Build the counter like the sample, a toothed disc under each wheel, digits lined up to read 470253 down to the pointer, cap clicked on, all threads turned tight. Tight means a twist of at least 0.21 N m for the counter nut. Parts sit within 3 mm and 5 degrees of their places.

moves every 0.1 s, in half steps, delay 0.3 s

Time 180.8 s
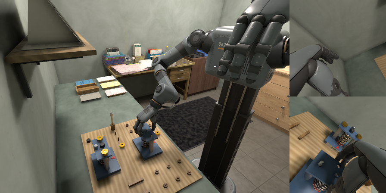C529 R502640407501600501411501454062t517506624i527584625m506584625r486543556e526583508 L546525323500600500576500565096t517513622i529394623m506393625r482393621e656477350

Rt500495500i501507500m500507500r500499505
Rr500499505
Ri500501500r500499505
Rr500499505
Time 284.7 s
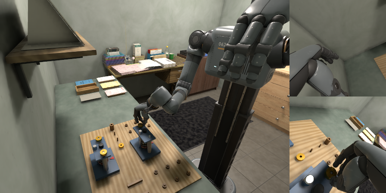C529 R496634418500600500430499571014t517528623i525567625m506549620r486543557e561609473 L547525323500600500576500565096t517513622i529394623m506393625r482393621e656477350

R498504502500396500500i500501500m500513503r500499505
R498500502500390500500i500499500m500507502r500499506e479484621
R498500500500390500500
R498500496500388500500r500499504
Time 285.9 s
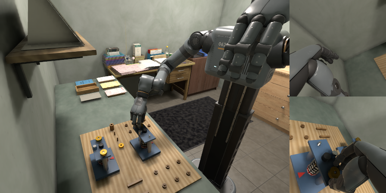C529 R494636416499600501465501406031t517523624i526571625m506570624r487540566e541589520 L547525323500600500576500565096t517513622i529394623m506393625r482393621e656477350

hold
hold
R498502498t500502500i500498500m500499500
Rt500505500i500495500m500496500
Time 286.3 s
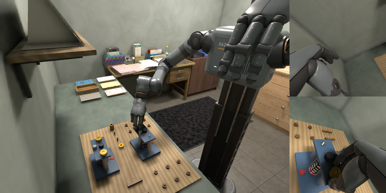C529 R495637416500600500471500404031t517523624i526571625m506570624r487540566e538586521 L547525323500600500576500565096t517513622i529394623m506393625r482393621e656477350

Rt500505500
Rt500505500i500495500m500496500
Rt500499500i500495500m500496500
R500500498500502500500t500499500i500499500m500496500
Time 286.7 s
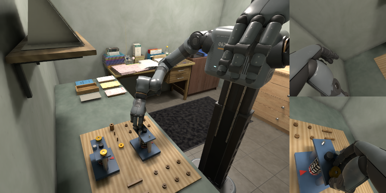C529 R494637416500600500471500404026t517525624i525568625m506568624r487540566e538587520 L547525323500600500576500565096t517513622i529394623m506393625r482393621e656477350

R500500500500516500500m500496500
R500500502500532500500m500495500
R500500502500548500500m500495500
R500500504500554500500t502518496i499491498m500494497r500500499
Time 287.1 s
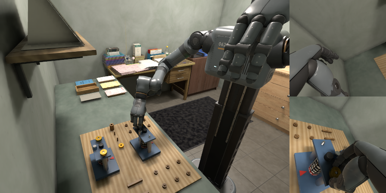C529 R494637416500600500469500405024t516524624i525565625m506563624r487540566e538587520 L547525323500600500576500565096t517513622i529394623m506393625r482393621e656477350

R502500504500536500500t504533488i499484495m500487493r500500497
R502500502500514500500t506544479i498477491m500481488
Rt508541481m500481490r500500497
Rt510540481i498475490m500481490r500500497
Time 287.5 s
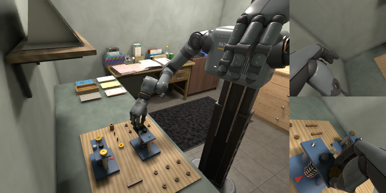C529 R494637416500600500439500421021t515526624i525565625m506561625r487540566e546594517 L547525323500600500576500565096t517513622i529394623m506393625r482393621e656477350

R502498498500502500500
R502498500500514500500i498474490m500484492r500500497
R502498500500528500500
R502498502500536500500t513539482r500500497
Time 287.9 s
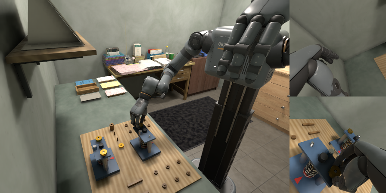C529 R494637416500600500437500422015t512530622i525565625m506558623r487541562e547595517 L546525323500600500576500565096t517513622i529394623m506393625r482393621e656477350

R502500502500534500500
R506498498500520500500
Rt514534482i498472488m500499500r500501499
Rt514535482i497468487m500493497r500501499
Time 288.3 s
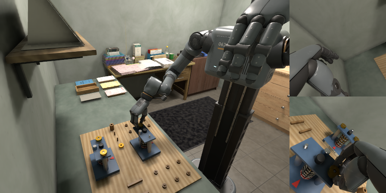C529 R494637417500600500422500437009t511533622i525565625m506553621r487541559e551599514 L546525323500600500576500565096t517513622i529394623m506393625r482393621e656477350

R507498490 L504502494
Rt511527489i498476492m500494498r500501499
R507498490t504510497i499492498m500499499r500500501
R505494490t500500499i500501500m500502500r500499501
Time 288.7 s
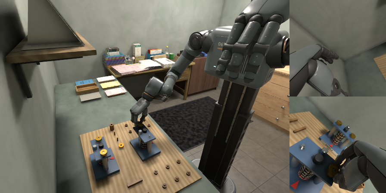C529 R494637418499600500419499442004t512535622i525566626m506546618r487541557e553601513 L546525324500600500576500565096t517513622i529394623m506393625r482393621e656477350

R505484490500500498500t500500499i500502500m500503500
R505472490t501500499i500502499m500504500 L502500496
R503478492t501500500i500502500m500504501
R500492496500494500500t502495501i500505500m500509502r500500501
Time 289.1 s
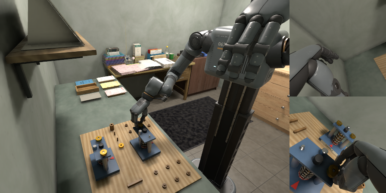C529 R494637417500600500419500442008t510532622i525567626m506546618r487541558e553601512 L546525324500600500576500565096t517513622i529394623m506393625r482393621e656477350

R498504500500464500500t503491501i501506499m500516504r500500504
R498508502500432500500t504492501i500502499m500516504r500499506 L496500504
R498510500500418500500t504495501m500512503r500499506
R498512498500420500500i500498500m500507502r500500504
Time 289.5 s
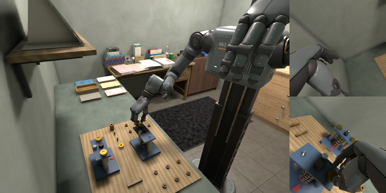C529 R495633415500600500422500437015t512530622i526570626m506554620r487541559e551600511 L547526323500600500576500565096t517513622i529394623m506393625r482393621e657477350

R498510496500448500500r500500503
R500510498m500502501
R502506498t501500501r500500501 L504500498
R502502498498500500500 L506498500
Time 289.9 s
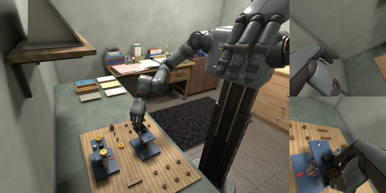C529 R494636416500600500467500406030t516523623i526571625m506569624r487540565e540589519 L546525324500600500576500565096t517513622i529394623m506393625r482393621e656477350

hold
R500500500500500500500 L500500500
Rt500502500i500497500m500498500
R502502500i499494500m500495500
